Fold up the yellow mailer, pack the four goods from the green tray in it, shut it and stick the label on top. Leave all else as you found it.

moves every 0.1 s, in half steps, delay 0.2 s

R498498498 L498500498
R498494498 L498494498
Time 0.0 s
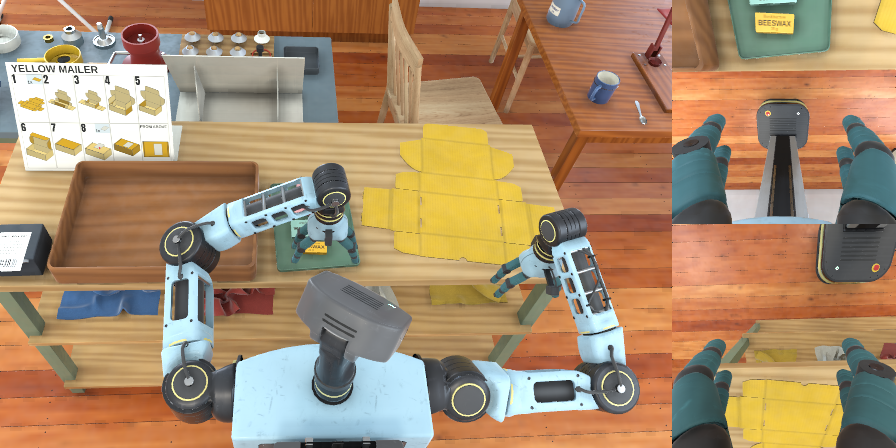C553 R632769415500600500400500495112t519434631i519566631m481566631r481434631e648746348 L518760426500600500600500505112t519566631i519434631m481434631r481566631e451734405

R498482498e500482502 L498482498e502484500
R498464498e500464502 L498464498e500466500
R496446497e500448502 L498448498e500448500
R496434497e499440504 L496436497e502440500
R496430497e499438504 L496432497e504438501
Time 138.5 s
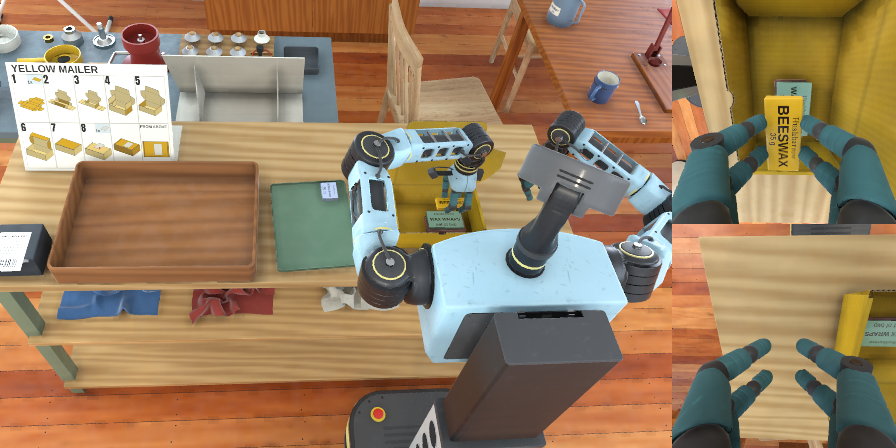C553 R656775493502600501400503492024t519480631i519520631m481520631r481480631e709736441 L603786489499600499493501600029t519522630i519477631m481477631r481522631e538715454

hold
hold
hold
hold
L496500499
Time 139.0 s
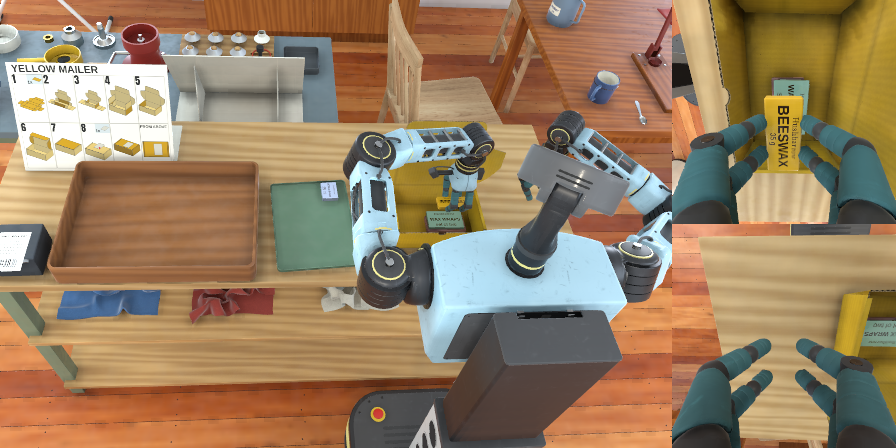C553 R655775493502600501400502492024t519480631i519520631m481520631r481480631e709736441 L604786490500600500493500600029t519522630i519477631m481477631r481522631e538715454

hold
hold
L496498497
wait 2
L500518502
L499540504
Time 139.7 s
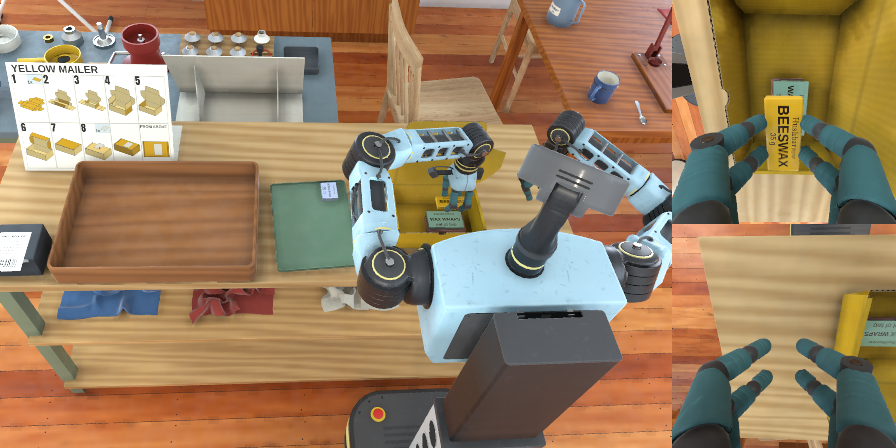C553 R655775493502600501400502492024t519480631i519520631m481520631r481480631e709736441 L603786490500600500493500600029t519522630i519477631m481477631r481522631e538715454

L501566508
L501578510
L499574508
L497560504
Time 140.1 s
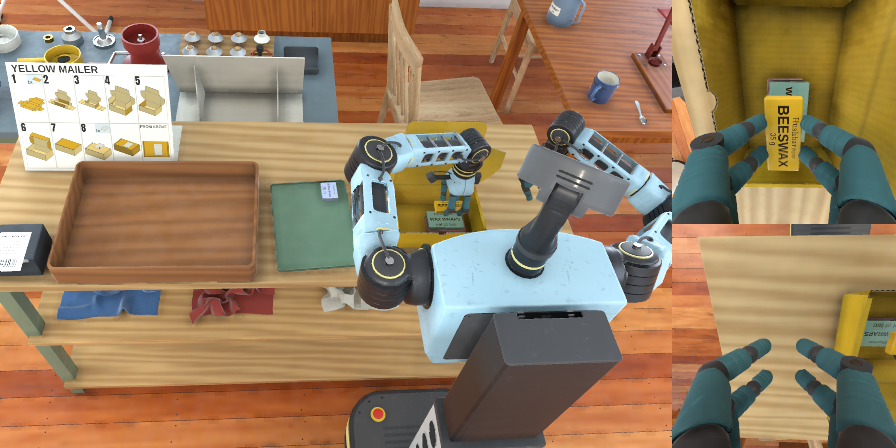C553 R655775493502600501400503492024t519480631i519520631m481520631r481480631e709736441 L604792491500600500493500600029t519522630i519477631m481477631r481522631e539718454

L498542500
L498528498t500486496i500524490m500524491r500477491
L498516498t500495499i500509498m500508498r500492498
L498508498t500501500i500499500m500499500r500501500
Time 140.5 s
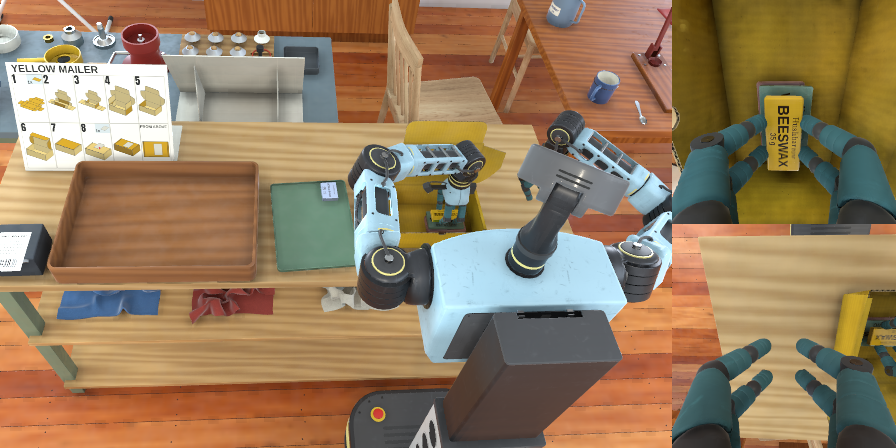C553 R655775493502600501400503492024t519480631i519520631m481520631r481480631e709736441 L604804492500600500493500600029t519522630i519477631m481477631r481522631e542724454

Lt500503500i500497500m500497500r500503500
L498498498t500505500i500495500m500495500r500505500
L498494498t500507500i500493500m500493500r500507500
L498492498i500495500m500495500
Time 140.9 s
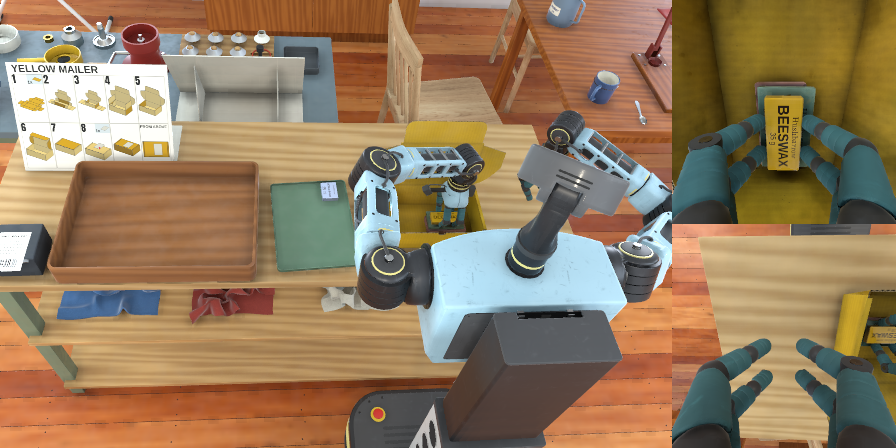C553 R655775493502600501400502492024t519480631i519520631m481520631r481480631e709736441 L604806492500600500493500600035t519525631i519474631m481474631r481525631e542726454

L498484498
L499472496m500499500
L495446491500498500500
L490424482500494500500t500506500i500494500m500494500r500506500
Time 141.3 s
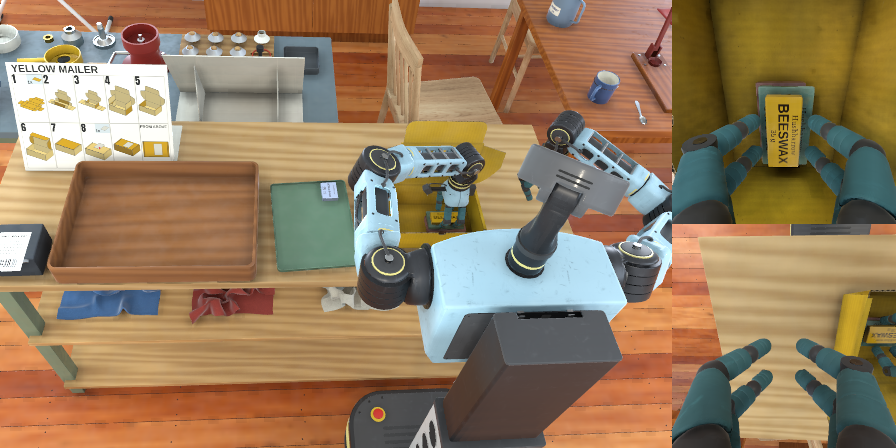C553 R655775493502600501400502492024t519480631i519520631m481520631r481480631e709736441 L604804492500600500493500600046t519531631i519469631m481469631r481531631e542725454

L477414462500486500500t500508500i500492500m500492500r500508500
L460420440500474500500
L435440422498460500500
L409460418498448500500
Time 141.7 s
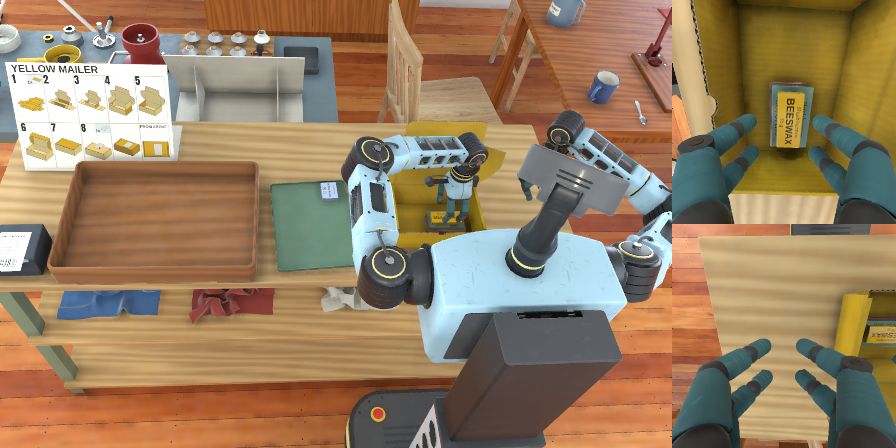C553 R656775493502600501400502492024t519480631i519520631m481520631r481480631e709736441 L602792489500600501488499599057t519537631i519464631m481464631r481536631e537719454

L384478438498440500500e390470462
L366488464498438500500e388480451
L353496494496438501500e387486441
L345498511496438501500
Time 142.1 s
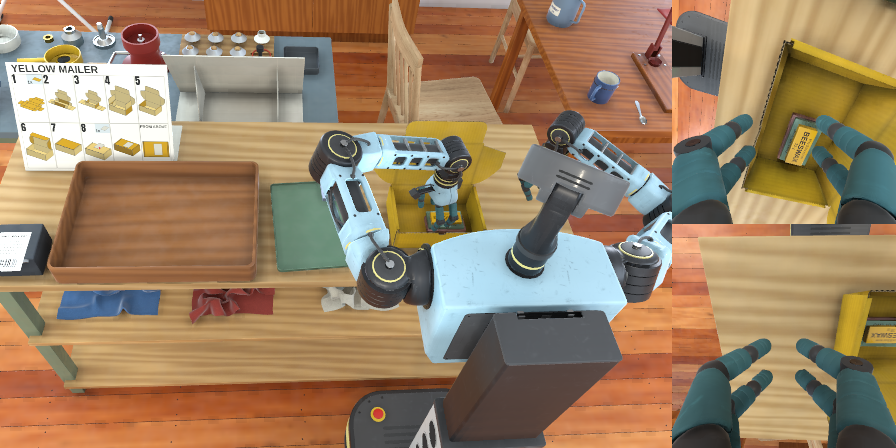C553 R655775493502600501400502492024t519480631i519520631m481520631r481480631e709736441 L586785477500600502459499591062t519539631i519461631m481461631r481539631e520711449

L341500523498438502500
L339500525498436502500
L339500525498436502500
L340500527500438502500
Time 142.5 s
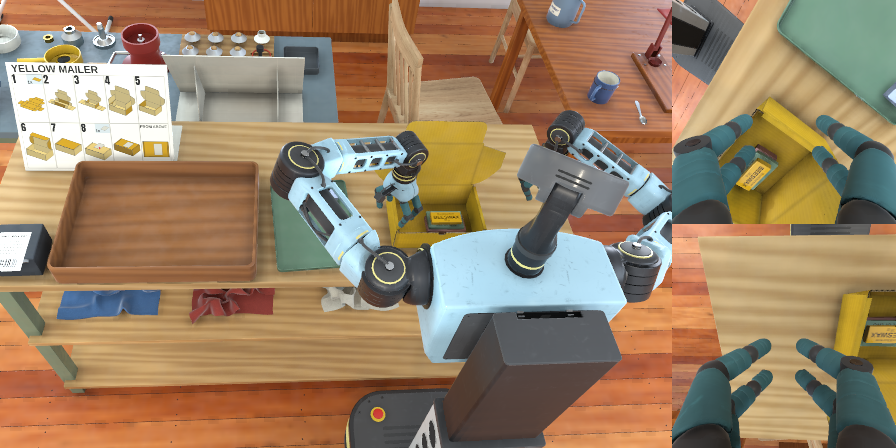C553 R655775493502600501400502492024t519480631i519520631m481520631r481480631e709736441 L561785479501600501429500571062t519539631i519461631m481461631r481539631e501710438

L351502537500438502500
L367506551500438502500
L397510580500436502500e510504514
L428514607500438502500
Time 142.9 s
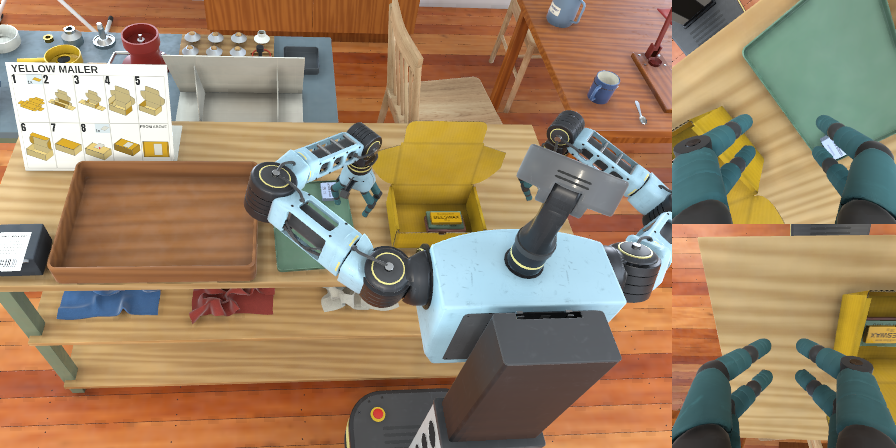C553 R655774493502600501400503492024t519480631i519520631m481520631r481480631e709736441 L535785484501600500408501540062t519539631i519461631m481461631r481539631e489712426

L457516625500440502500
L475516630502444502500
L488514607502454502500
L493510578504468503500
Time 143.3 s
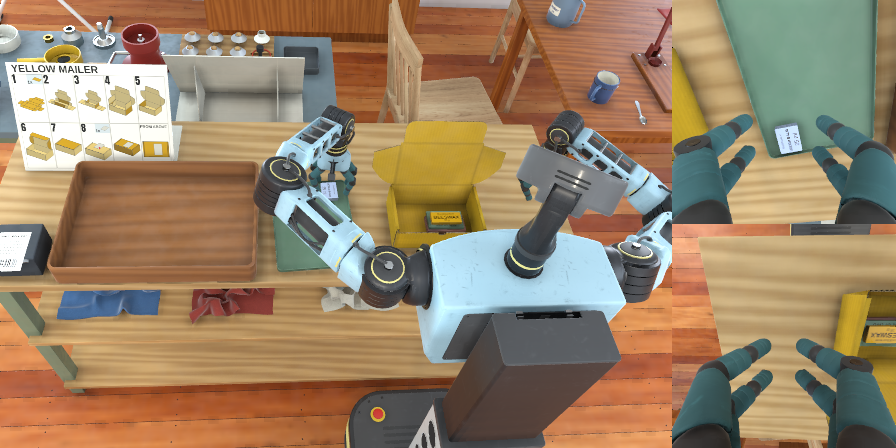C553 R655775493503600501400503492024t519480631i519520631m481520631r481480631e709736441 L522787502501600499400501505062t519539631i519461631m481461631r481539631e493713431

L498504542504482503500
hold
hold
hold
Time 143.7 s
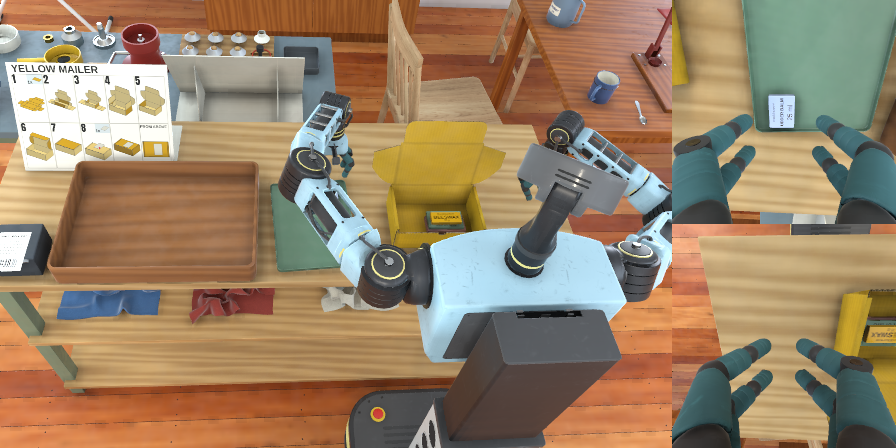C553 R655775493503600501400503492024t519480631i519520631m481520631r481480631e709736441 L521789516500600499401500487062t519539631i519461631m481461631r481539631e505717442

hold
L500522498t500497500i500504500m500504500r500496500
L502548498t500493500i500510499m500510499r500489499
L504578499t500497500i500504500m500505500r500495500
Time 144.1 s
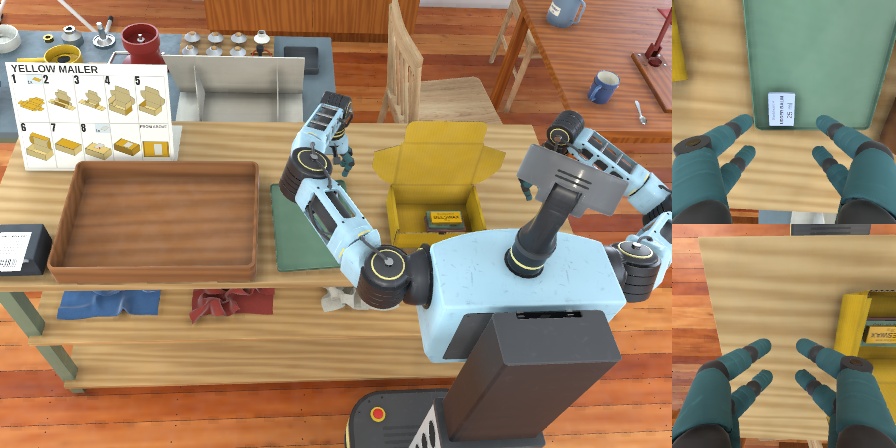C553 R655775493503600501400503492024t519480631i519520631m481520631r481480631e709736441 L521789516500600500401500486062t519539631i519461631m481461631r481539631e506717442

L504592499t500500501i500499500m500499500r500501500
L505588497
L503574496t500502500
L503554496
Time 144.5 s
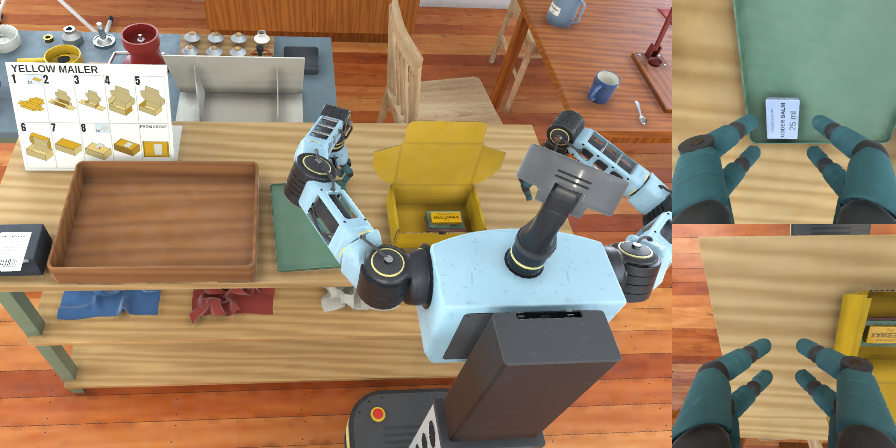C553 R655775493503600501400503492024t519480631i519520631m481520631r481480631e709736441 L522802516500600499401500486054t519536631i519465631m481466631r481534631e508723444

L501538496t500494500i500506500m500506500r500494500
L500520498t500488500i500512500m500512500r500488500
L500510498t500488500i500512500m500512500r500488500
L500504498t500497499i500505499m500505499r500496499
